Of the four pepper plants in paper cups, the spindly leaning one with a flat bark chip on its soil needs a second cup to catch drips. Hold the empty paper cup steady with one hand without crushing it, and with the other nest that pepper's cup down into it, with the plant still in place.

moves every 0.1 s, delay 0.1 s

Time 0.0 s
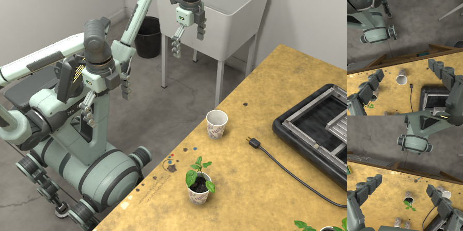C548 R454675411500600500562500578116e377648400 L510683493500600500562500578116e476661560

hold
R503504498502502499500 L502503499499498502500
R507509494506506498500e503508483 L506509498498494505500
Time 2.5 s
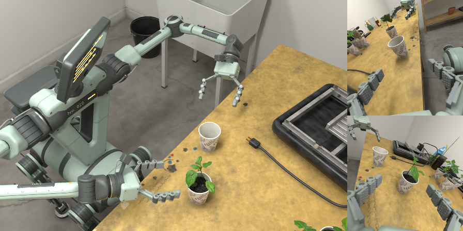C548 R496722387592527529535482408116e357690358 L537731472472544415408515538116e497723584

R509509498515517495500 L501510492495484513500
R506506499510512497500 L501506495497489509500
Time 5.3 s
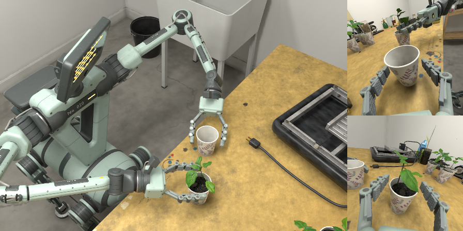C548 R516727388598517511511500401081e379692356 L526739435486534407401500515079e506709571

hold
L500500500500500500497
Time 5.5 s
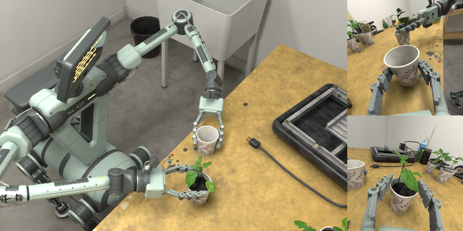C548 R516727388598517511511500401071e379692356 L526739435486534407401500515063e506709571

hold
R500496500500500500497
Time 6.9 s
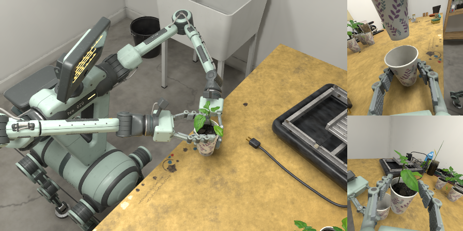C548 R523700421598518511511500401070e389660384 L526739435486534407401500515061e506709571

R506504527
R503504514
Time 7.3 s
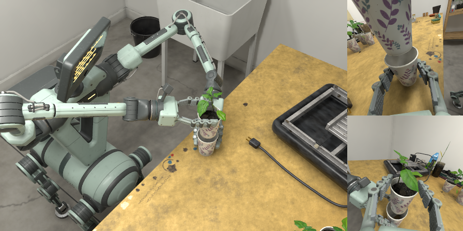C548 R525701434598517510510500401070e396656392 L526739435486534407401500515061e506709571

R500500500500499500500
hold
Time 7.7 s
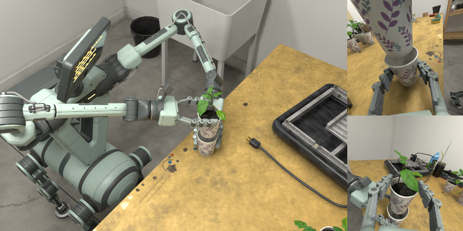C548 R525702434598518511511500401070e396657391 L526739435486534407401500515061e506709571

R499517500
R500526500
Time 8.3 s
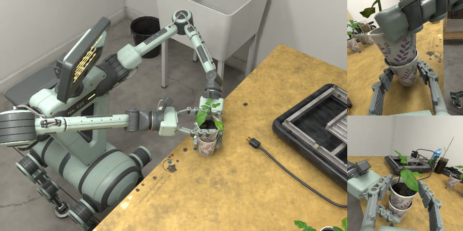C548 R525715434598517511511500401070e403664385 L526739435486534407401500515061e506709571

R500519500
R500514500
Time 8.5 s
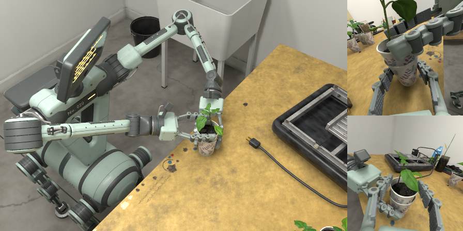C548 R525721434598517511511500401070e407668383 L526739435486534407401500515061e506709571

R499512500
R500510500
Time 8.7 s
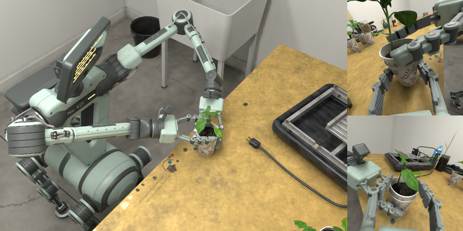C548 R525723434598516511511500401071e408670382 L526740435486534407401500515062e506709571

R500509500
hold
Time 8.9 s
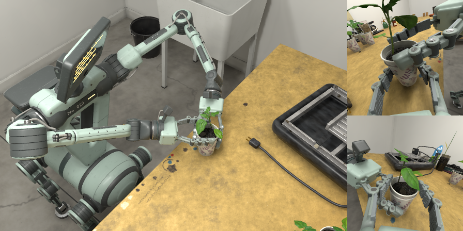C548 R525725434598516511511500401071e409671381 L526740435486534407401500515062e506709571

hold
hold
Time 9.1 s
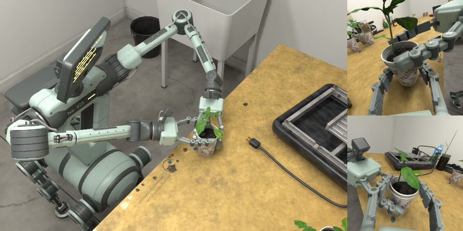C548 R525726434598517511511500401070e409671381 L526740435486534407401500515062e506709571

R500503500500500501528 L500499500500500500527
hold
hold
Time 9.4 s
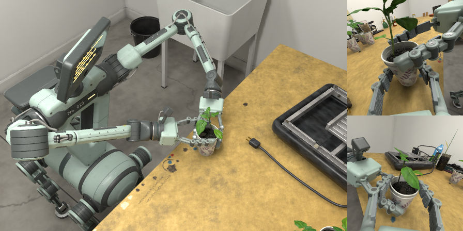C548 R525726434598517511511500401070e409671381 L526740435486534407401500515062e506709571

hold
hold
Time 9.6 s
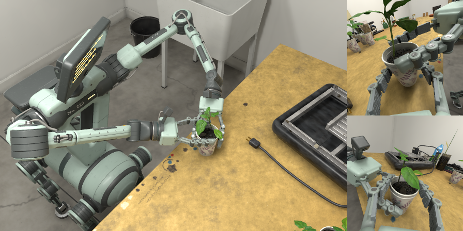C548 R525726434598517511511500401072e410671381 L526739435486534407401500515078e506709571

hold
hold
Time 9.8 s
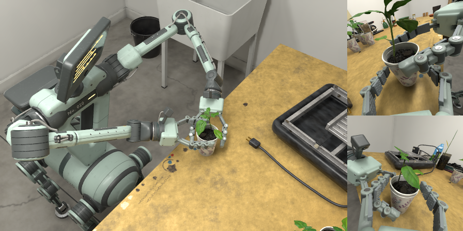C548 R525727434598517511511500401097e410671381 L526739435486534407401500515089e506709571

hold
R499500500 L500500501
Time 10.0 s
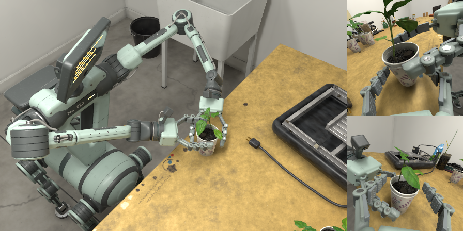C548 R525727434598517511511500401098e410671381 L526739435486534407401500515089e506709571

R493499499 L501499507
R486498499 L503496514e494515513
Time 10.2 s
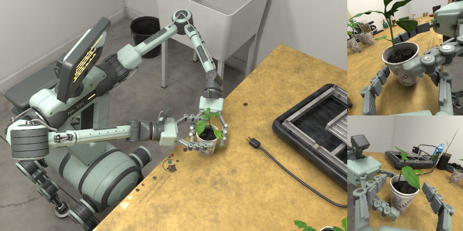C548 R525727434598517511512500401098e410671381 L526739435486534407401500515089e506709571

R476497498 L504492523
R469496498 L506489530
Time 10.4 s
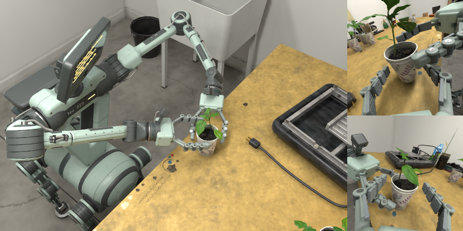C548 R521726434598517511511500401098e407671380 L526738439486534407401500515089e505712574

R467493497 L505486532
R467491497 L506485533
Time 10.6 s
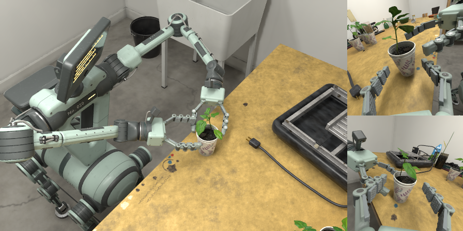C548 R513725433598517511512500401098e402669378 L528735446486534407401500515089e501718579

R468489497 L506482531
R469487497 L505480528
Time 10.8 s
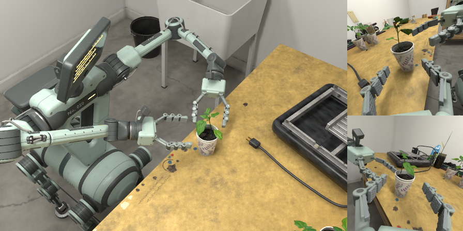C548 R506723432598517511512500401098e395668377 L529732454486534407401500515089e498725583

R476487497 L504483522
R484490498 L503487515
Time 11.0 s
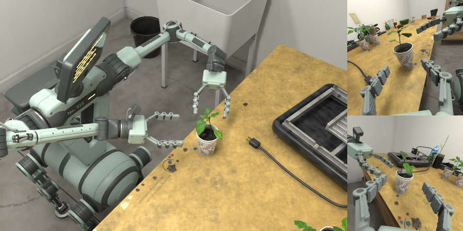C548 R500720432598517511512500401098e387666376 L530728459486534407401500515089e496731585

R493495499 L502493507
R498498500 L500497502500500500500
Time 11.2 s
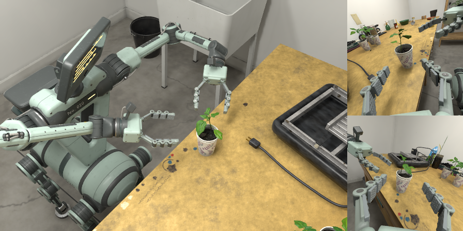C548 R497718431598517511512500401098e382665376 L530725462486534407401500515089e495733586

hold
L500500500
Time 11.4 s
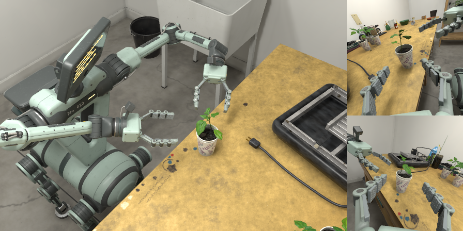C548 R497718431598517511511500401098e381664376 L530725462486534407401500515089e495734586

hold
hold
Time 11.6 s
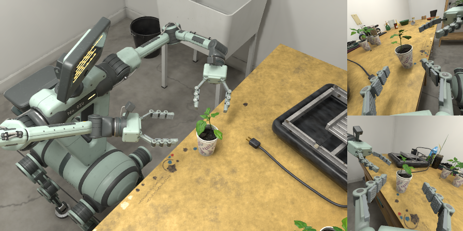C548 R497718431598517511511500401098e381664376 L530725462486534407401500515089e495734586

hold
hold
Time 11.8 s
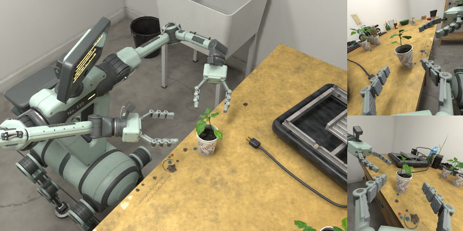C548 R497718431598517511511500401098e381664376 L530725462486534407401500515089e495734586

hold
hold
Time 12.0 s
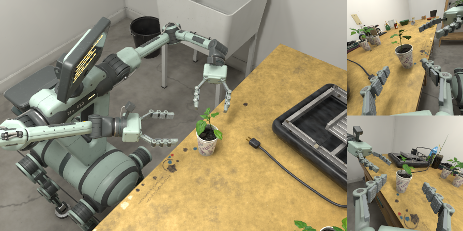C548 R497718431598517511511500401098e381664376 L530725462486534407401500515089e495734586

hold
hold
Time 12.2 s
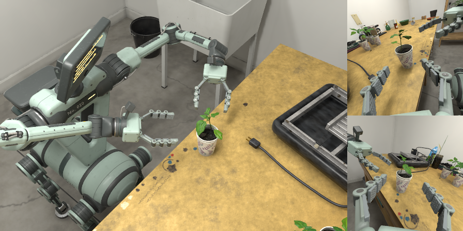C548 R497718431598517511511500401098e381664376 L530725462486534407401500515089e495734586

done
